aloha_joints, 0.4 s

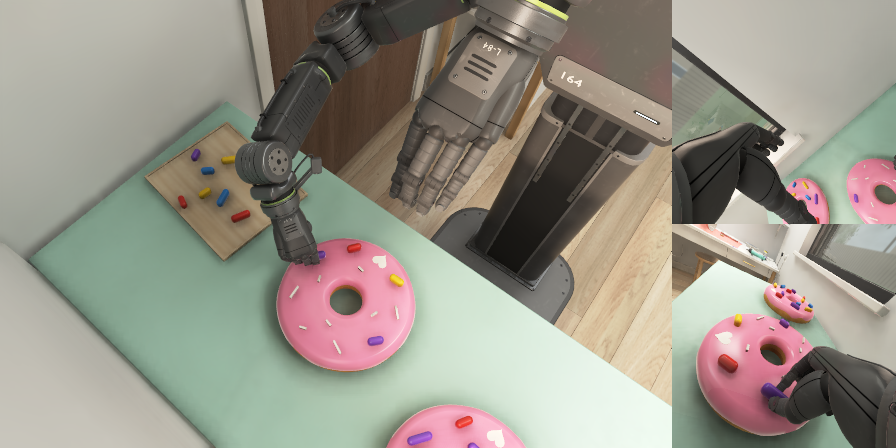R joints 30 49 -36 83 88 -67 -44, 501 -265 870, -16 10 -98, 54 84 0, 1, tips 15 30 104, 14 50 106, 6 37 53, -9 36 47, -18 36 43. L joints 147 -4 -120 73 120 -69 65, 516 -90 1324, 0 0 -100, -100 0 0, 81, tips 13 10 103, 18 -89 104, 3 -90 105, -11 -90 102, -24 -88 86. Torso joints 785. Base. Camera 783 14 1683, -38 -31 -87, -63 77 1
[2.563, -0.064, -2.089, 1.266, 2.097, -1.202, 1.137, 1.00, 0.013, 0.010, 0.103, 0.018, -0.089, 0.104, 0.003, -0.090, 0.105, -0.011, -0.090, 0.102, -0.024, -0.088, 0.086, 0.531, 0.851, -0.625, 1.443, 1.545, -1.170, -0.772, 0.02, 0.015, 0.030, 0.104, 0.014, 0.050, 0.106, 0.006, 0.037, 0.053, -0.009, 0.036, 0.047, -0.018, 0.036, 0.043, 0.785, 0.000, 0.000, 0.000]

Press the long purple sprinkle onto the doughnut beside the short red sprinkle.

[2.563, -0.064, -2.089, 1.266, 2.097, -1.202, 1.138, 1.00, 0.013, 0.010, 0.103, 0.018, -0.089, 0.104, 0.003, -0.090, 0.105, -0.011, -0.090, 0.102, -0.024, -0.088, 0.086, 0.532, 0.843, -0.628, 1.429, 1.546, -1.172, -0.792, 0.00, 0.015, 0.042, 0.100, 0.016, 0.037, 0.101, 0.006, 0.037, 0.053, -0.009, 0.035, 0.047, -0.018, 0.036, 0.043, 0.785, 0.000, 0.000, 0.000]
